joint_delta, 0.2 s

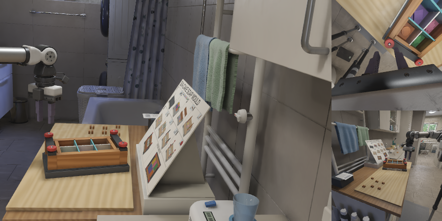R joints 97 110 -72 135 -64 87 161, 526 -124 167, 0 0 -100, 87 -50 0, 38. Torso joints 616. Camera 760 -1424 552, 14 96 -25, 99 -13 7

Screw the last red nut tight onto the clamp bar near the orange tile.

R542499569512550539491522
